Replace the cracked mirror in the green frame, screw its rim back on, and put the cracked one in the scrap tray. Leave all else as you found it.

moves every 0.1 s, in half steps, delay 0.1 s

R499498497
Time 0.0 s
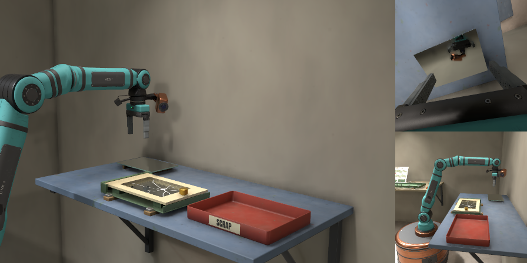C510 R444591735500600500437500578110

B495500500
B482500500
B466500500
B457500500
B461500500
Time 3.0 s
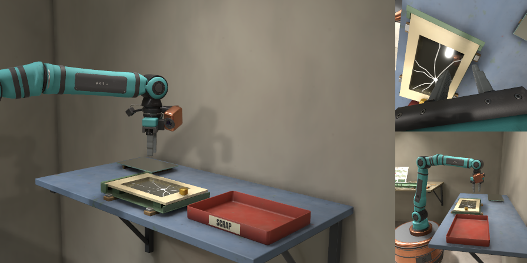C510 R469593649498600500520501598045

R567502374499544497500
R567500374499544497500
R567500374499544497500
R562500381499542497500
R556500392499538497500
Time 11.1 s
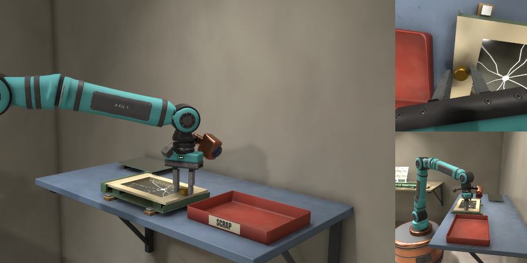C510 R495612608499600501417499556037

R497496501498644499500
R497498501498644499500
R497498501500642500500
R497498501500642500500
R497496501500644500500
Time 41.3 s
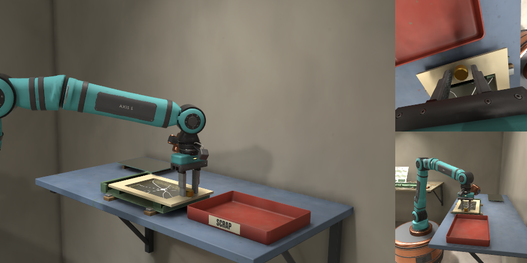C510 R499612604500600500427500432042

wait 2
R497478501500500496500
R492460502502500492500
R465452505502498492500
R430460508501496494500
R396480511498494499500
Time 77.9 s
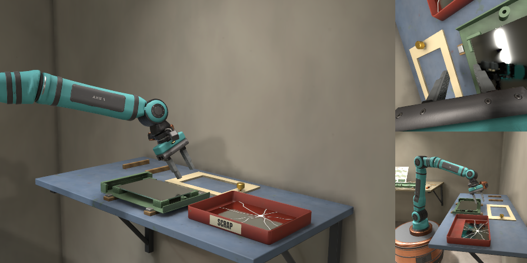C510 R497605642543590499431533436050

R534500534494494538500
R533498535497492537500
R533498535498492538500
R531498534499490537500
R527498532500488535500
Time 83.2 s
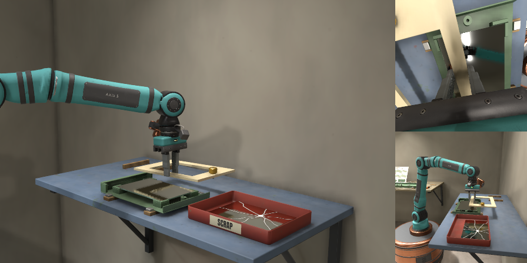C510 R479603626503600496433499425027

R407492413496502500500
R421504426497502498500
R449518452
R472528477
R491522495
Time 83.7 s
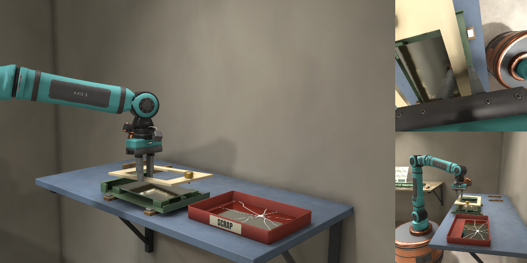C510 R463604610503600493432497426027

R498512499
hold
hold
hold
hold
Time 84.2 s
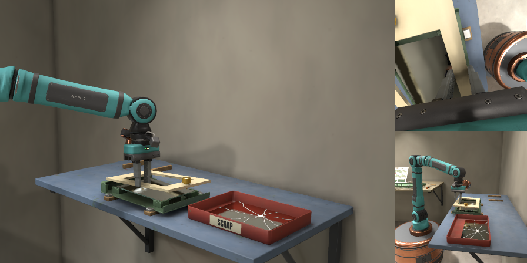C510 R463607610503600492432496426027

R497500501
R497506501
R497510501
R499508502
R501504503
hold
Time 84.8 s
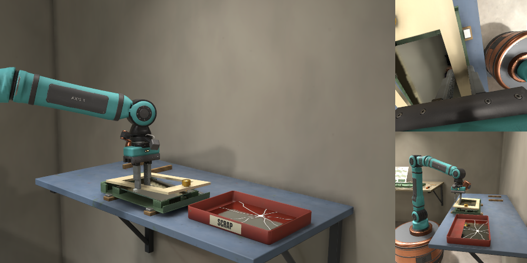C510 R463609610503600492432496426027

R501498503
R501498503
R501504503502500497500
R499508502505500496500
R497512501506500494500
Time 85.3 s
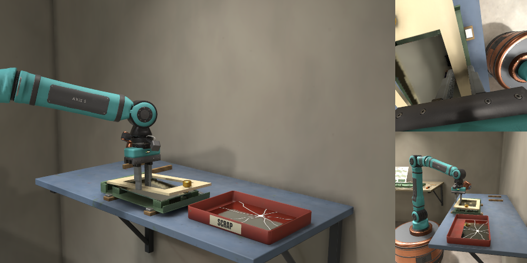C510 R463611611503600493433497426027

R496510500506502494500
R494506503
R490502506
R488498509
R485496510
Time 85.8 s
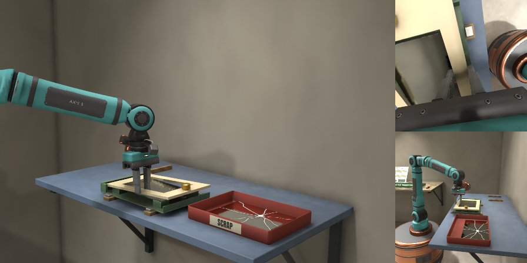C510 R462613611505600495432500427027

R488496509
R489496507
R493500505504498500500
R495502501506498501500
R497504501507500504500
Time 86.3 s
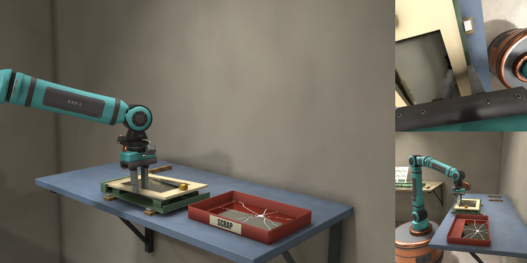C510 R460614613504600497432500426027

R498502499507500504500
R498502499505500503500
R498502499
R498502499503500502500
R497500501503500502500
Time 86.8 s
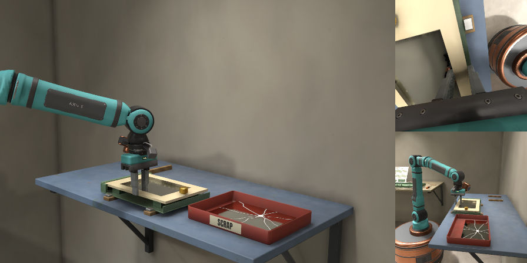C510 R460615612501600499432500426027

R500500500503500502500
R497498501
hold
hold
R497500501501500503531
hold
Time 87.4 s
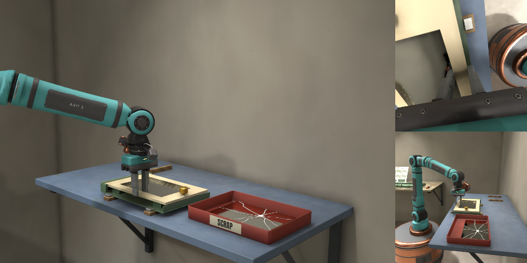C510 R460615613500600500432500426040

hold
R498498499500500500500
hold
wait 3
R499476502501500498500
R504456500500500496500
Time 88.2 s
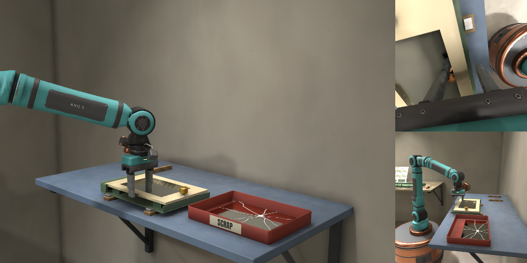C510 R460615612500600500432500426058

R534438497501502494500
R568438491500506496500
R605454487500508500500
R625472485499508502500
R634486485498508503500
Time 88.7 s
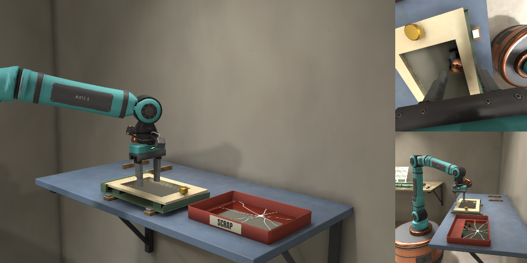C510 R472605611502600501430502428058

R627494484498508503500
R598512488499506502500
R561530491
R527538497
R507538500
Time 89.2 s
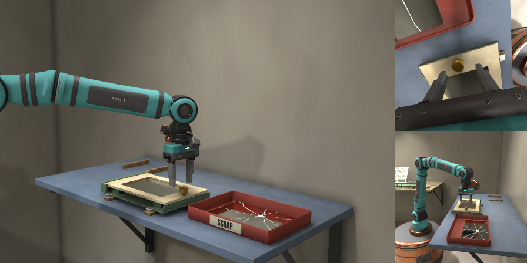C510 R494607609500600500427500432058

R500526500
hold
hold
hold
R497498501500500500460
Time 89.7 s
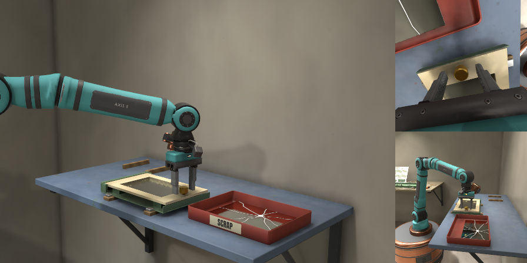C510 R495611608500600500427500432058

R497498501500500500460
R497498501500500500460
R498496499500500500473
R498496499500508500500
R498496499500544500500
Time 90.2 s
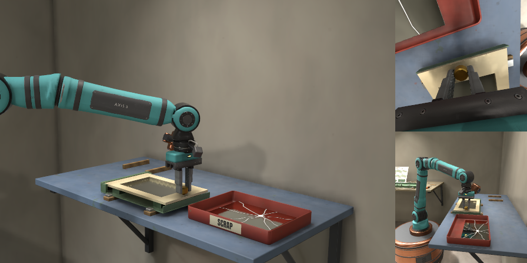C510 R495611608500600500427500432027

R497496501500584500500
R497496501500616500500
R497496501500628500500
R497496501500632500500
R497496501500634500500
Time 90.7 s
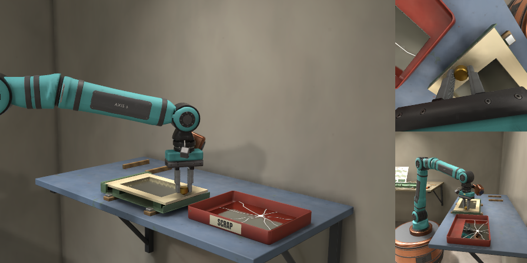C510 R495611608500600500400500491027

R497496501500634500500
R497498501500634500500
R497498501500632500500
R497498501500632500500
R497498501500632500500
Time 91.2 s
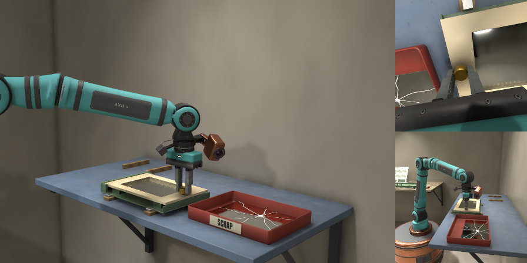C510 R495611608500600500436500577027

R497498501500632500500
R497498501500634500500
R497498501500634500500
R497498501500634500500
R497498501500632500500
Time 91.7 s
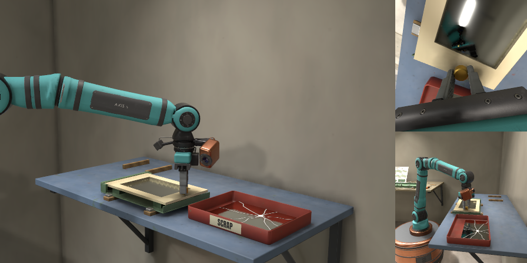C510 R495611608500600500528500596027

R497498501500632500500
R497498501500632500500
R497498501500632500500
R497498501500632500500
R497498501500634500500
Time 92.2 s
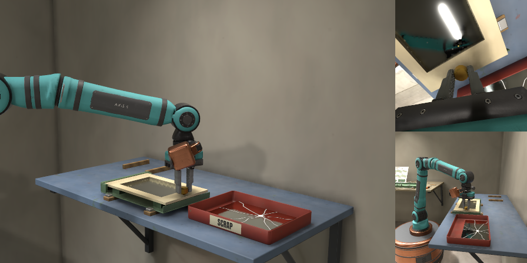C510 R495612608500600500595500532027

R497498501500634500500
R497498501500634500500
R497498501500632500500
R497498501500632500500
R497498501500626500500
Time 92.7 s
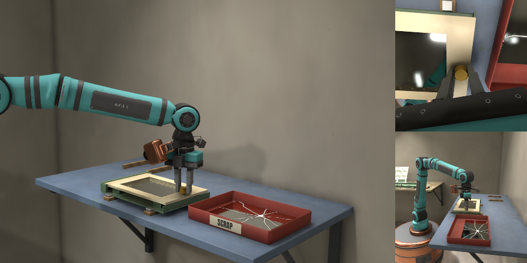C510 R495612608500600500580500440027

R499498502500590500500
R499498502500548500500
hold
hold
hold
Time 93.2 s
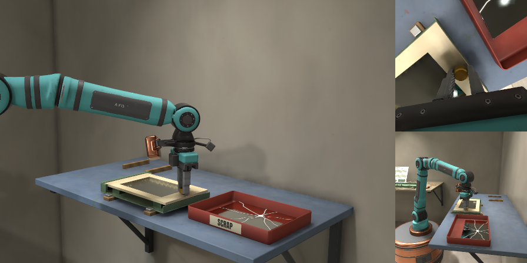C510 R495612608500600500542500409027

R497498501500500500500
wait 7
R497496501500492500510
R497498501500458500500
R497498501500416500500
R498498499500382500500
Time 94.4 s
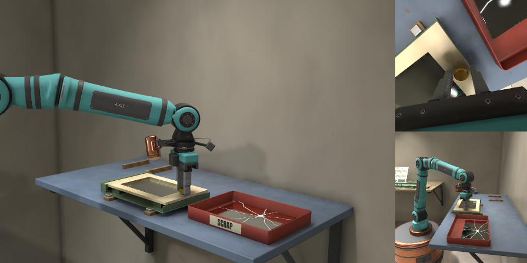C510 R495612609500600500552500415037

R498496499500364500500
R498496499500358500500
R497496501500356500500
R497498501500356500500
R497498501501356498500
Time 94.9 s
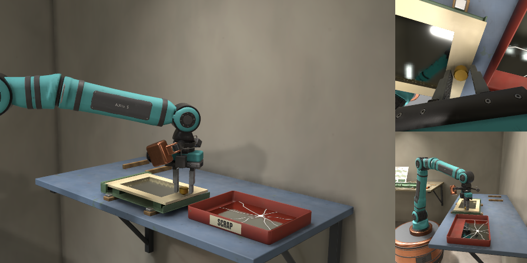C510 R495612608499600500600501496037

R497498501501356498500
R497496501501358498500
R497496501499358497500
R497496501499356497500
R497496501499356497500
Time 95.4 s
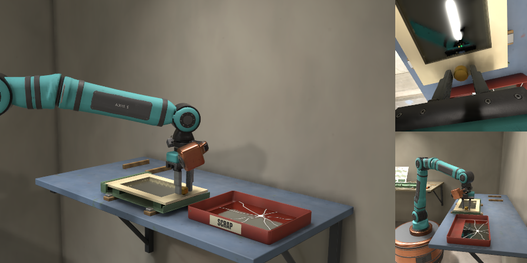C510 R495612608500600500554500584037

R497496501500356500500
R498498499500356500500
R498498499500356500500
R498498499501356498500
R497496501501356498500
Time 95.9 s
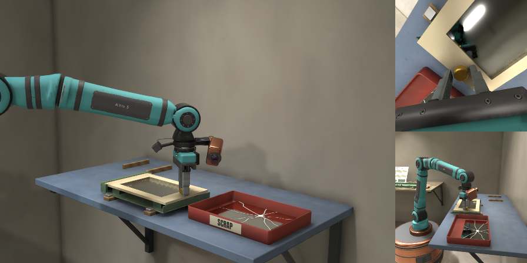C510 R495612608500600500444500583037

R497496501500356500500
R497496501500356500500
R497498501500356500500
R497498501502356501500
R497498501502356501500
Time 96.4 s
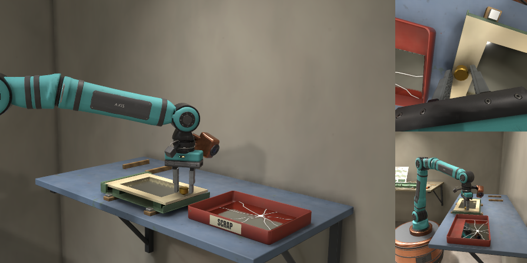C510 R495612609500600500400500504037

R498496499500358500500
R498496499500358500500
R496496500500356500500
R497498501500356500500
R497498501500358500500
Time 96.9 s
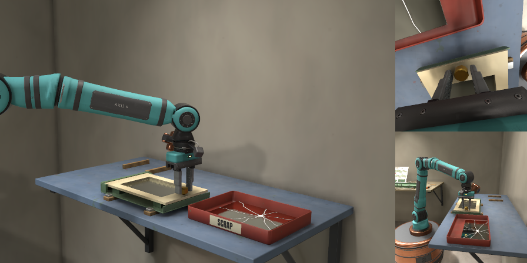C510 R495612608500600500456500410037

R497498501500394500500
R497496501499440502500
hold
hold
R498498499500500500500
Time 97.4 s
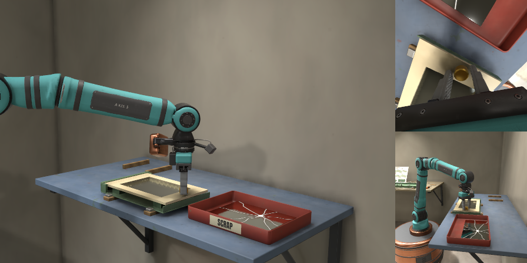C510 R495612609499600500501500400037

hold
hold
R497496501500546500463
R497496501498592499500
R497496501498630499500
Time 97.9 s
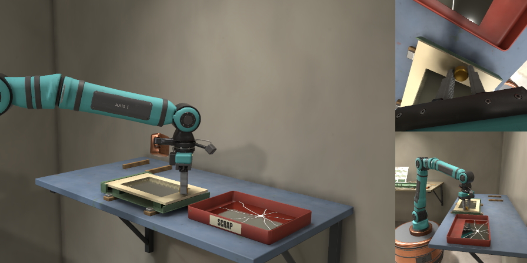C510 R495612608499600500481500402027

R497496501500642500500
R497496501500644500500
R497496501500644500500
R497496501500644500500
R497498501500644500500
